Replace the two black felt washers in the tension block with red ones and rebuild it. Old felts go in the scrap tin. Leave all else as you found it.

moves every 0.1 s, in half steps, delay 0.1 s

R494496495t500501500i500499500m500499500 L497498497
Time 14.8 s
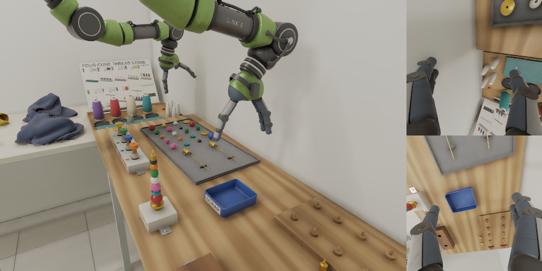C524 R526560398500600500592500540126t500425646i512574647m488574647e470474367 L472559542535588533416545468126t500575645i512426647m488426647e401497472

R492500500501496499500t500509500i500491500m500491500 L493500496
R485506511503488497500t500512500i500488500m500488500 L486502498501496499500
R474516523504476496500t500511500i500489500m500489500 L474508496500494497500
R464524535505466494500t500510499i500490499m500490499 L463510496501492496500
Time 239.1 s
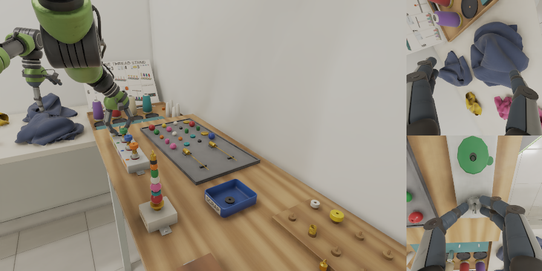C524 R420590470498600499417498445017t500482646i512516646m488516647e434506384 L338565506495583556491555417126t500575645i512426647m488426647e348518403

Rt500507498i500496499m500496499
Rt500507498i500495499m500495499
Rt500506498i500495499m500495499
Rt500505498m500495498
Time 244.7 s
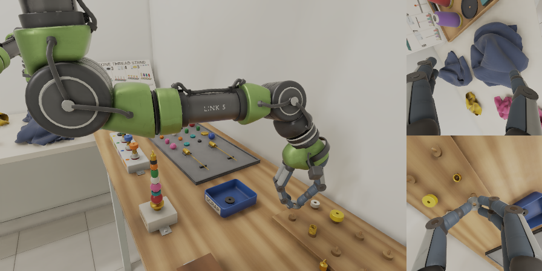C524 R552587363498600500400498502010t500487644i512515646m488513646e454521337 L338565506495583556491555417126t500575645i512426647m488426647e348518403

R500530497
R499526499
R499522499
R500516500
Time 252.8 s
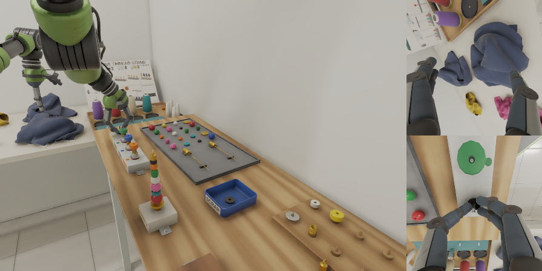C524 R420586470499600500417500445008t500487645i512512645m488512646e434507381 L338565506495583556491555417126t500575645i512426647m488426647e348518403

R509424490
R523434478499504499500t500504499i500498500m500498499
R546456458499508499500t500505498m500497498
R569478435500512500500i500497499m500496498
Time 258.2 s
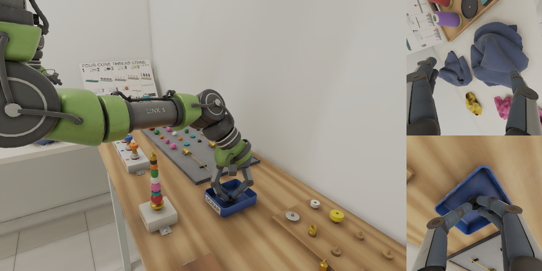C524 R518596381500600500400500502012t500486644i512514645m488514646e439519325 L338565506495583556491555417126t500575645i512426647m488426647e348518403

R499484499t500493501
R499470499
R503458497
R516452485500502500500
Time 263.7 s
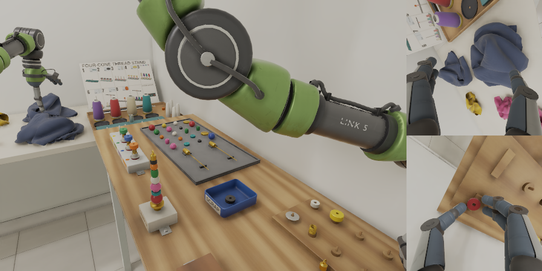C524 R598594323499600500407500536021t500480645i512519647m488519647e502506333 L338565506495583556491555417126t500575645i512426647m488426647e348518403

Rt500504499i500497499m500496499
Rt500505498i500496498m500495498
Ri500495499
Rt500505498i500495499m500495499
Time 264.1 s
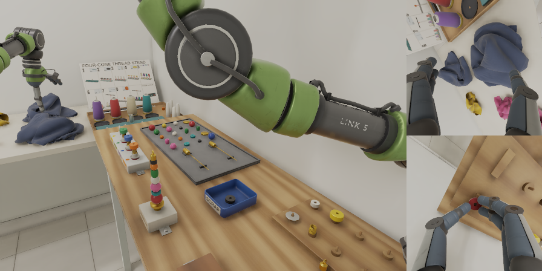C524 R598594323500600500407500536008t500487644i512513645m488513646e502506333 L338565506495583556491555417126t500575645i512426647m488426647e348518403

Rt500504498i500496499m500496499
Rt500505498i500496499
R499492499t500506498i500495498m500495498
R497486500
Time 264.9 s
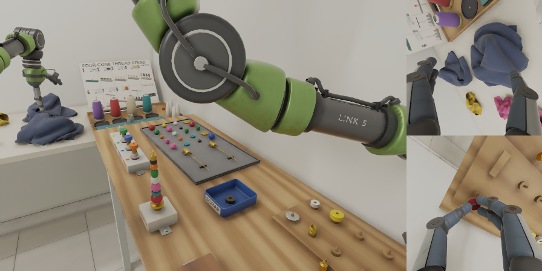C524 R598589324500600500407500536008t500487644i512512646m488512646e499508334 L338565505495583556491555417126t500575645i512426647m488426647e348518403

R435472552500490500500
R413480570500488500500
R397486582501484501500
R393488586501484501500
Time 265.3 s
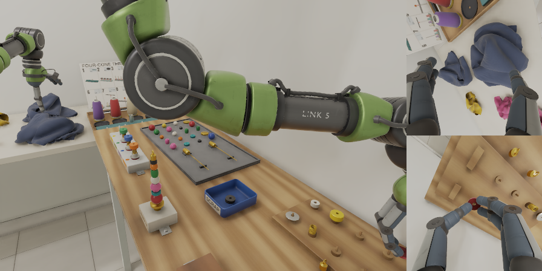C524 R585585334500600499404500530008t500487644i512512646m488512646e483515337 L338565506495583556491555417126t500575645i512426647m488426647e348518403

R393490586501484501500
R393492586500484500500
R394492585500484500500
R391492585501484501500
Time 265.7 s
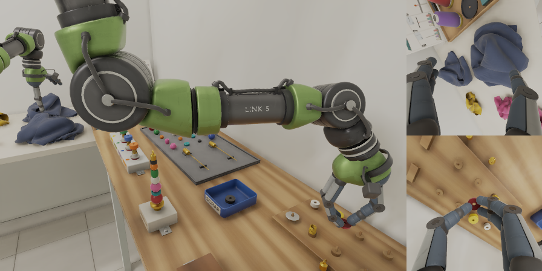C524 R566583350500600499402500520008t500487644i512512646m488512646e464520338 L338565506495583556491555417126t500575645i512426647m488426647e348518403

R393492584501484501500
R393492586501484501500
R394492585501482501500
R394492585501484501500
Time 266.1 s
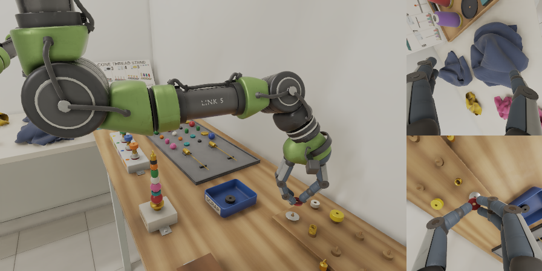C524 R548582365500600499401500510008t500487644i512512646m488512646e450521336 L338565506495583556491555417126t500575645i512426647m488426647e348518403

R394492585501484501500
R394492585501484501500
R394492585501482501500
R394492585501484501500
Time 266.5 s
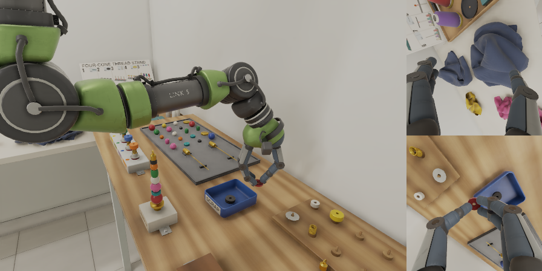C524 R529581380500600499400500500008t500487644i512512646m488512646e442520329 L338565506495583556491555417126t500575645i512426647m488426647e348518403

R396492586501484501500
R396492586501484501500
R396492586501484501500
R393492586501484501500
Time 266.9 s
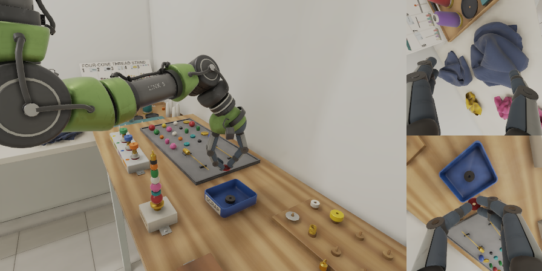C524 R511579395500600499400500490008t500487644i512512646m488512646e442519324 L338565506495583556491555417126t500575645i512426647m488426647e348518403

R394492588501484501500
R394492588501484501500
R394492588501484501500
R394492588501482501500
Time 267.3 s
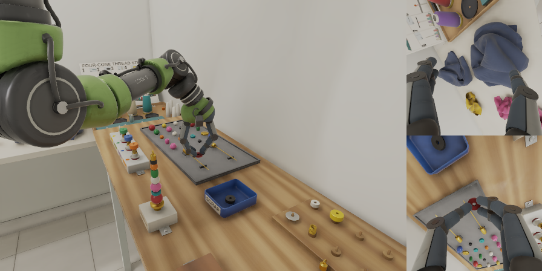C524 R492578410501600499402501481008t500487644i512512646m488512646e448520325 L338565506495583556491555417126t500575645i512426647m488426647e348518403

R394492588500482503500
R393492586500484503500
R393490586500484503500
R393490586501484501500
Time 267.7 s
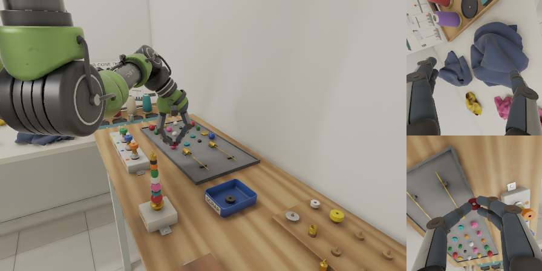C524 R474576426501600499404501471008t500487644i512512646m488512646e451521334 L338565506495583556491555417126t500575645i512426647m488426647e348518403

R396490586501484501500
R396492586500484503500
R396492586500484503500
R394492585500484503500
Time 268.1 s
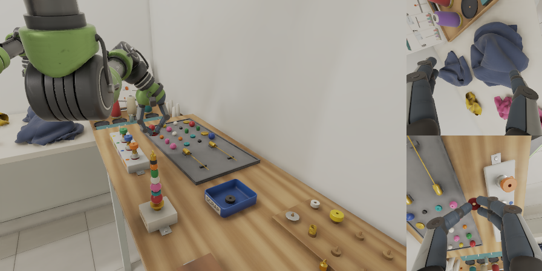C524 R455575441500600499408500462008t500487644i512512646m488512646e450520349 L338565506495583556491555417126t500575645i512426647m488426647e348518403

R394492585501482501500
R394494585501482501500
R394494585501484501500
R398496583501484501500
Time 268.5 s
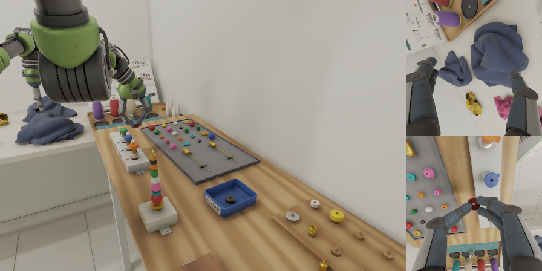C524 R436574456500600500412500452008t500487644i512512646m488512646e443516364 L338565506495583556491555417126t500575645i512426647m488426647e348518403

R404502577501486501500
R414512568501486501500
R440522546
R467528524501494501500
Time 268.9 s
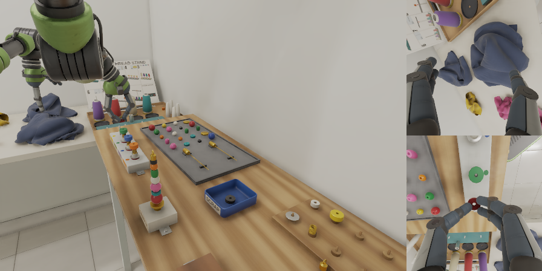C524 R421576469500600500416500445008t500487644i512512646m488512646e436509379 L338566506495583556491555417126t500575645i512426647m488426647e348518403

R488522508
hold
R501500499
hold
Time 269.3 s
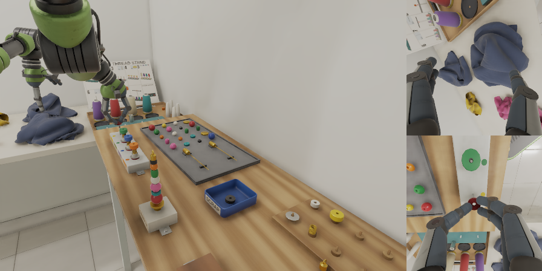C524 R419579470500600500417500444008t500487644i512512646m488512646e434508380 L338565506495583556491555417126t500575645i512426647m488426647e348518403

hold
hold
hold
R503498497
R504498496
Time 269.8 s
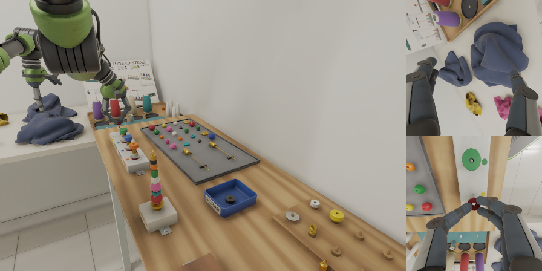C524 R419579470500600500417500444008t500487644i512512646m488512646e435508380 L338565506495583556491555417126t500575645i512426647m488426647e348518403

hold
hold
hold
R503506497
R503514497
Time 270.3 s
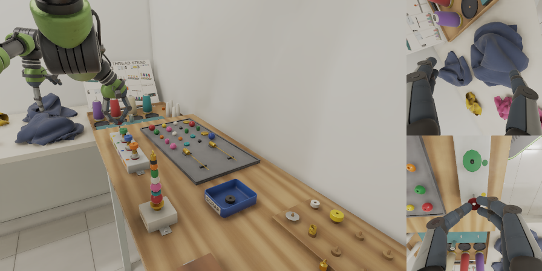C524 R420579470500600500417500444008t500487644i512512646m488512646e435508380 L338565506495583556491555417126t500575645i512426647m488426647e348518403

R504520498
R501522499
R503530497
R501538496
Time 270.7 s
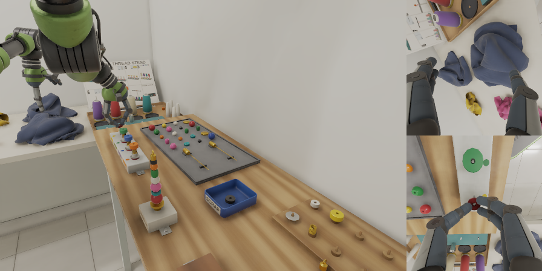C524 R420583470500600500417500444008t500487644i512512646m488512646e434507381 L338565506495583556491555417126t500575645i512426647m488426647e348518403

R501542496
R500536497
R500522497
hold
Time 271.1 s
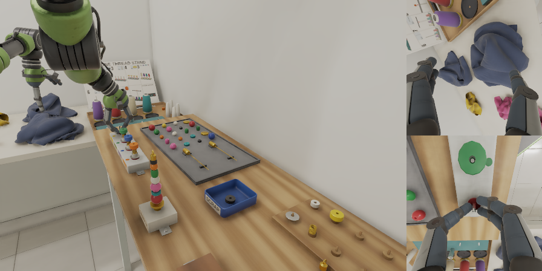C524 R420590470500600500417500444008t500487644i512512646m488512646e434506383 L338565506495583556491555417126t500575645i512426647m488426647e348518403

hold
hold
R503500497
Rt500501499i500500499m500500499
Rt500493501i500507501m500507501
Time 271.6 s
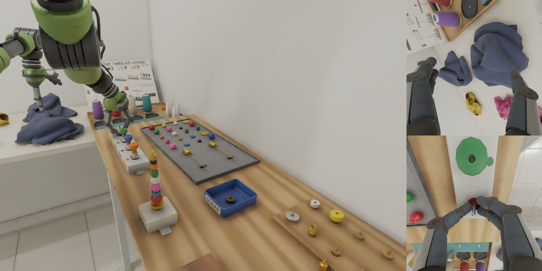C524 R420591470500600500417500444008t500487644i512512646m488512646e434506383 L338565506495583556491555417126t500575645i512426647m488426647e348518403

R501496499t500487501i500512501m500512501
R500488497t500485502i500512501m500512501
R500476497t500490501
R501450496t500496500
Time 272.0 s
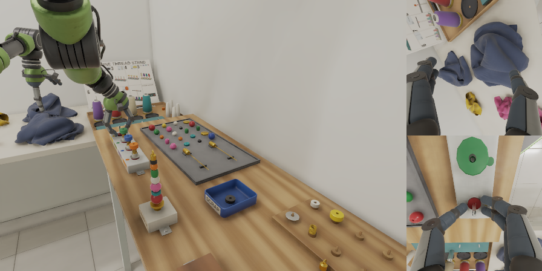C524 R420590470500600500417500444031t500475645i512523646m488523647e434506383 L338565506495583556491555417126t500575645i512426647m488426647e348518403

R504428496
R516422485500502500500
R534432471500504500500
R560456449500508500500
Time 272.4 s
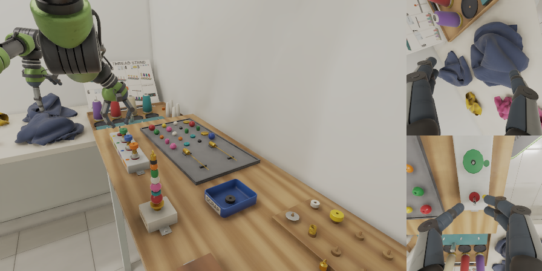C524 R421579469500600501417500445035t500473645i512525646m488525647e436510377 L338565506495583556491555417126t500575645i512426647m488426647e348518403

R584476430499510501500
R600492415497514500500
R607498411499514499500
R607502411500514500500
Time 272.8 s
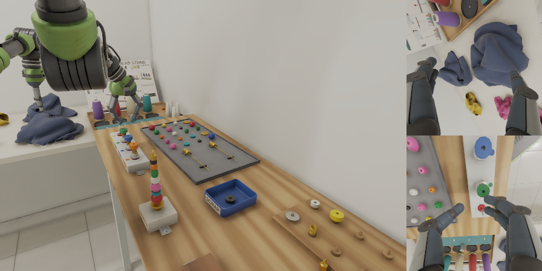C524 R436574458499600500413499451035t500473645i512525646m488525647e444516363 L338565506495583556491555417126t500575645i512426647m488426647e348518403

R607502411500514500500
R606502412500514500500
R606502409499514499500
R606504409499514499500
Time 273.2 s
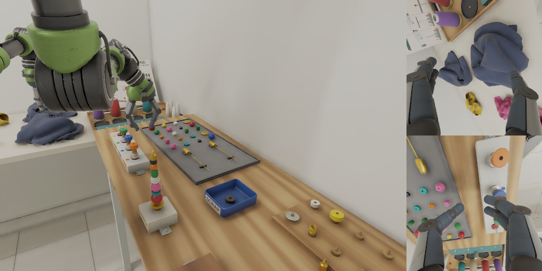C524 R454575443499600500409499458035t500473645i512525646m488525647e450520347 L338565506495583556491555417126t500575645i512426647m488426647e348518403

R606504409499514499500
R606506412500514500500
R606506412500514500500
R606506412500514500500
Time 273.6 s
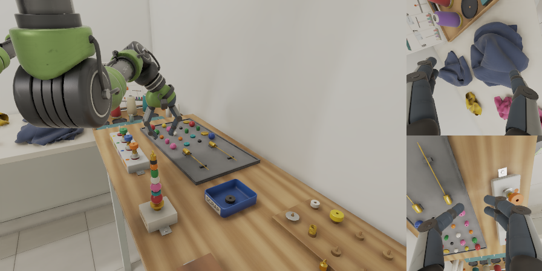C524 R473576427498600500406498466035t500473645i512525646m488525647e451521334 L338565506495583556491555417126t500575645i512426647m488426647e348518403

R606506412499514499500
R606506412500514497500
R606506412500514497500
R606506409500514497500
